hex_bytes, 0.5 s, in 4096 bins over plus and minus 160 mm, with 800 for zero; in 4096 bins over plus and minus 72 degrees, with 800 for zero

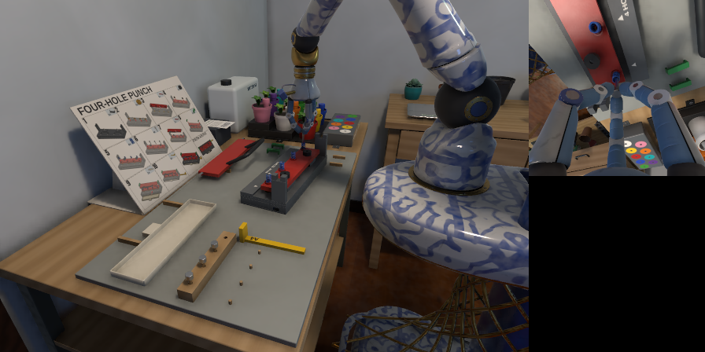R 109 320 943, 0 100 -2, -22 2 98, 9, tips 0 -13 146, 11 6 147, -11 6 146. Base. Camera 453, -1 45 89, 100 3 0

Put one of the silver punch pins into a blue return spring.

7F280D8D7800800800FFF800800800800800800800800800800800800
